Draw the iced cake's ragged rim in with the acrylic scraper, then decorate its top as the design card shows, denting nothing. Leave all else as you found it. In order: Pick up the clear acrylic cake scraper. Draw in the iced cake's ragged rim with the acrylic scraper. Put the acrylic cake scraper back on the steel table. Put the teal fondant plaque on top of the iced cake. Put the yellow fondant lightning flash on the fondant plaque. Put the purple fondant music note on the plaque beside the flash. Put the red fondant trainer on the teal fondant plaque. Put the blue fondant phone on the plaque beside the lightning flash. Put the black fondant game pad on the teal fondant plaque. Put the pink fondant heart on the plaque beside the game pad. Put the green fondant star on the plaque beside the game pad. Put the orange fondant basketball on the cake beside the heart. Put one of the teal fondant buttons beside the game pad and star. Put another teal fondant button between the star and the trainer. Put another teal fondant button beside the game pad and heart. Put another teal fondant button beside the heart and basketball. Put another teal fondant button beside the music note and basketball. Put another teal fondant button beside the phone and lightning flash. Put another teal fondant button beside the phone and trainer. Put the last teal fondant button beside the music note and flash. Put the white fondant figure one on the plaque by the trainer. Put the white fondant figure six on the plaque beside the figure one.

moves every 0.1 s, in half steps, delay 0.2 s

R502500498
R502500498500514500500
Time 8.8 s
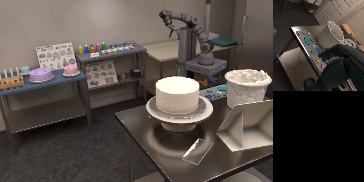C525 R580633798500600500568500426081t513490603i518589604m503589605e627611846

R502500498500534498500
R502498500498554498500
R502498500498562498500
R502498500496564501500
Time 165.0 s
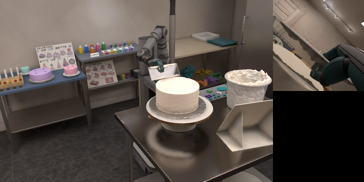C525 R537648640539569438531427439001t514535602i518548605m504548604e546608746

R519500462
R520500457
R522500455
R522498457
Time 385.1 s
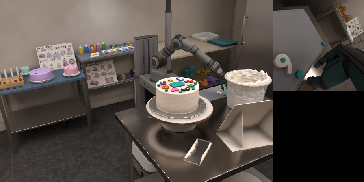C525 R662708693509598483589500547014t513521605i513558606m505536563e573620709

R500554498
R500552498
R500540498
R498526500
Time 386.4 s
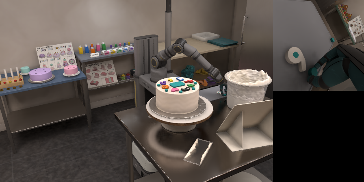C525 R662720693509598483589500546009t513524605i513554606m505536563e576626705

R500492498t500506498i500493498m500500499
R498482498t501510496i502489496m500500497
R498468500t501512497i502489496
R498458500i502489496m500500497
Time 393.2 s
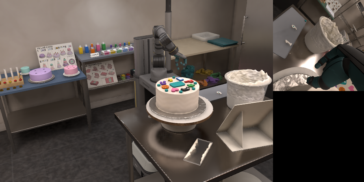C525 R571648650501600492599500512014t513521605i512558606m506536562e541603724

R537618584527510501500
R533620583527510503500
R532620581527510503500
R530620582527508501500
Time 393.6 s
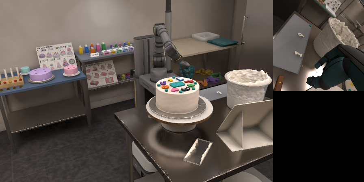C525 R579667666500600508600500506014t513521605i512558606m506536562e543601732

R532618581525508501500
R530614578524508499500
R528604572522508500500
R523592563520506500500
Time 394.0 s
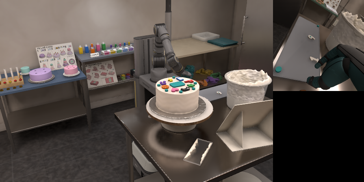C525 R585689682500597523600500501014t513521605i512558606m506536562e544601731

R518574551516506501500
R516558540512504500500
R511540526508504500500
R505522513
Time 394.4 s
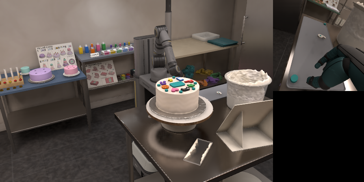C525 R589705693501594535600500497014t513521605i512558606m506536562e545603724

hold
hold
hold
hold
R495512507
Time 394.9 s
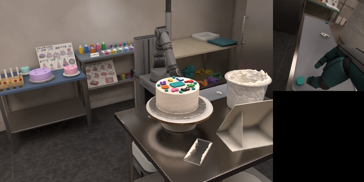C525 R591709696501593538600500496014t513521605i512558606m506536562e545604720

R493524518
R489536525
R489538525
R491536516
R495532507
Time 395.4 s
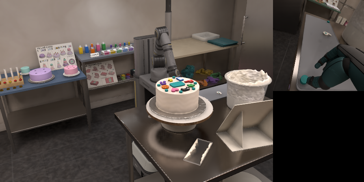C525 R590712698501593538600500496014t513521605i512558606m506536562e545605719

R500526500
R502520498
R502512498
R504506499
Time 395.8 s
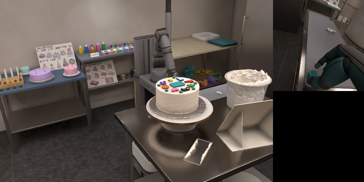C525 R589718700501593538600500496014t513521605i512558606m506536562e545607714

R504502499
R506500499
R504500499
hold
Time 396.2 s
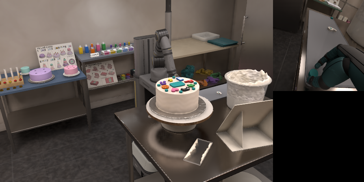C525 R589720700501593538600500496013t513521605i512558606m506536562e545608713

hold
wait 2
Rt500506500i501494500
R500500498
Ri501493500
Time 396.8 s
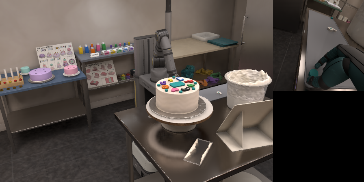C525 R590720700501593538600500496013t513521605i513558606m506536562e545608712

Rt500502499i500497499
Rt500506498i500494498
Rt501510497i501490497m500500497
Rt501512496i502488496
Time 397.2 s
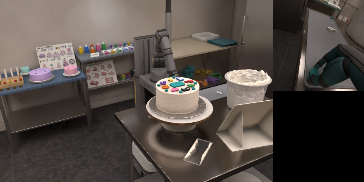C525 R590720700501593538600500496008t513525605i513553606m506536562e545608712

hold
R500496500m500500497
R498488500t501511497
R498476500t501510498i501491497m500500497
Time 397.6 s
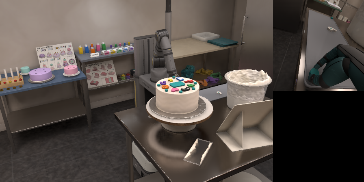C525 R590720700501593538600500496006t513526604i513552605m506537559e545608712

R498464498t500506499i500494499m500500497
R500454498i500495499
R500446500
R500454500
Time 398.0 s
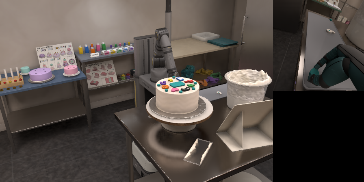C525 R590716700501593537600500496007t513525605i513553606m506537556e545606716

R500472500m500500501
Ri501493498
hold
Rt501507498m500501500
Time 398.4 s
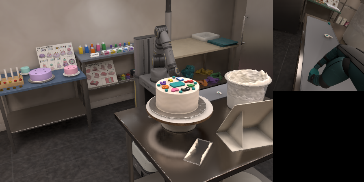C525 R590709700501593537600500496007t513525605i513553606m506537555e545603724

Rm500501499
R496490493500502500500
R492474479500504500500
R486452460500510500500
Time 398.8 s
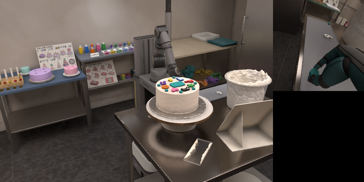C525 R590709700501593538600500496007t513525604i513553606m506538555e545603724

R481434445500514500500
R474416430500518498500
R470402420500520500500t500508498i501492498
R467394415500524500500t500509498i501491497m500500499
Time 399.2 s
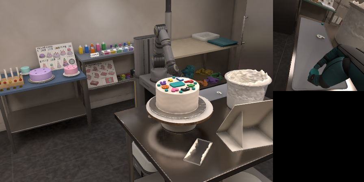C525 R587700693504593537599500490007t513525604i513553606m506538555e544602728

R469390412500524500500t501510498i502490497
R468390410500526500500t501511497i502489496m500500498
R468390410502524500500t501512496
R468390408502526500500
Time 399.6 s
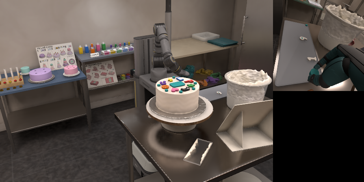C525 R582681679509593536597500476007t513526605i513552606m506538554e543601733

R466390409502526500500
R468392408500526500500
R471396406500524500500
R479410394500524498500
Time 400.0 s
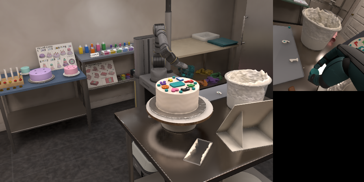C525 R576662663514593535592500461006t513526604i513552605m506538553e542601731

R489430382500524498500
R502460377500522498500
R512492384500520500500
R516522403500514500500
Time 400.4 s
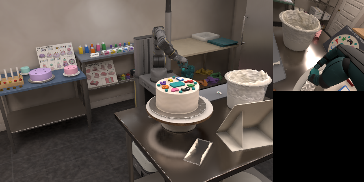C525 R573646644519593532586500448006t513526604i513552605m506538553e540604721

R513544432
R508550460
R504546481
R501530494t501507498i501492498
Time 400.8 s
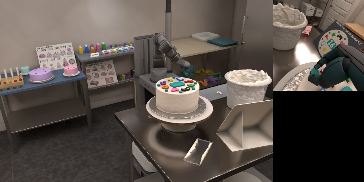C525 R575650629521593531581501442006t513526604i513552605m506538553e540612706

R500516500t500504499i500495499m499500501
R500504500m499500502
hold
R500500498498500500500i501494498m500500502
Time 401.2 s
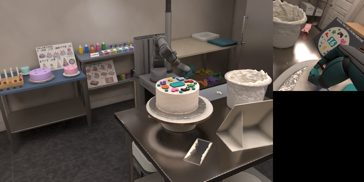C525 R575655627522593531581500442007t513526604i513553606m505538553e540614704

hold
hold
hold
Rt500503499i500497499
